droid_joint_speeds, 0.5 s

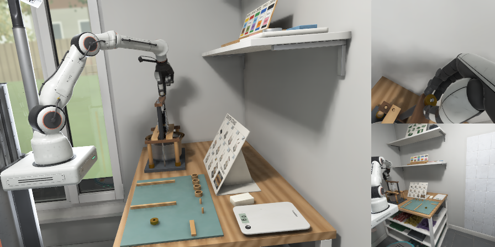R joints -41 30 69 12 69 -76, 512 544 383, -1 0 -100, 5 100 0, 18, tips 19 46 176, 34 86 179, 9 86 177, -15 61 79, -31 59 72. Torso joints 586. Base. Camera 589 -1141 554, 3 98 -21, 100 -5 -8

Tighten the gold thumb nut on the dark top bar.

[-0.08, -0.17, 0.25, -0.17, -0.42, 0.79, 0.97, 0.004, 0.000, 0.000, 0.000, 0.000, 0.000, 0.000, 0.000, 0.000, 0.000, 0.000, 0.000, 0.000, 0.000, 0.000, 0.000, 0.000, 0.000, 0.000]
